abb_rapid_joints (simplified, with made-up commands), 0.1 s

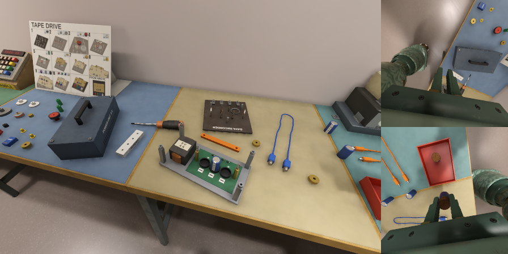R joints 139 92 -107 121 -130 133 89, 378 -436 974, 1 2 -100, -96 29 0, 23. L joints 151 63 -106 101 -121 146 -109, 440 356 1123, 0 -2 -100, 100 -1 0, 12. Torso joints 217. Base. Head 0 43. Camera 203 0 1256, 73 0 -68, 0 -100 0
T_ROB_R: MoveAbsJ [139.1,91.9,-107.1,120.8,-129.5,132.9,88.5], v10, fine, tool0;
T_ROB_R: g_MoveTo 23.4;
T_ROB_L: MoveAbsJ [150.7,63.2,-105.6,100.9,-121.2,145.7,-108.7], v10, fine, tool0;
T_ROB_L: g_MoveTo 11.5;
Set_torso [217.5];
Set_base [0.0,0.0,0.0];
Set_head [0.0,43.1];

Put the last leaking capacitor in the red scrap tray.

T_ROB_R: MoveAbsJ [140.4,97.2,-111.3,118.0,-134.3,132.4,81.4], v300, fine, tool0;
T_ROB_R: g_MoveTo 0.4;
T_ROB_L: MoveAbsJ [152.6,63.0,-107.1,100.5,-122.6,147.2,-110.3], v80, fine, tool0;
Set_torso [215.1];
